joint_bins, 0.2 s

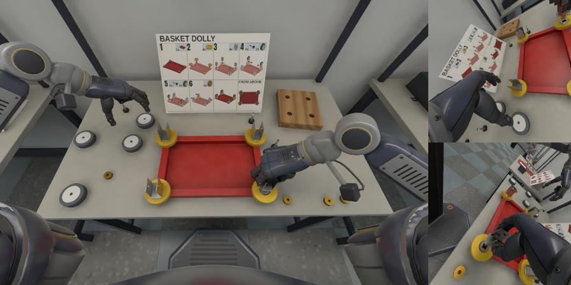R joints 80 72 -94 128 99 -71 -47, 284 -153 117, 0 0 -100, -1 100 0, 28, tips 15 26 124, 24 68 125, 6 68 126, -10 43 56, -22 42 51. L joints 71 78 -73 99 98 -75 -29, 464 254 192, 0 0 -100, -58 82 0, 89, tips 15 5 124, 24 -99 126, 7 -99 126, -10 -40 66, -21 -39 59. Torso joints 550. Base. Head 0 57. Camera 103 0 598, 54 0 -84, 0 -100 0

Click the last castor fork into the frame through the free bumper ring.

132 125 124 127 128 128 121 34 128 128 128 128 128 128 128 128 128 128 128 128 128 128 128 128 128 128 128 128 128 128 236 128 128 128 128 128 128 128 128 128 128 128 128 128 128 128 128 128 128 128 128 128
